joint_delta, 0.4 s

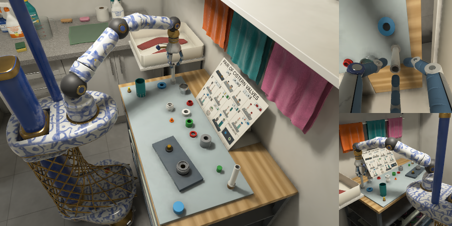R joints -36 56 -26 54 22 74 -35, 619 248 999, 0 -1 -100, 66 75 -1, 38, tips 0 -27 146, 24 13 146, -23 13 146. Torso joints 586. Base. Camera 195 -955 1815, 23 68 -70, 95 -31 0

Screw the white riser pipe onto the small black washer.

R500505502508501487501501t500500500i500500500m500500500 B500500500
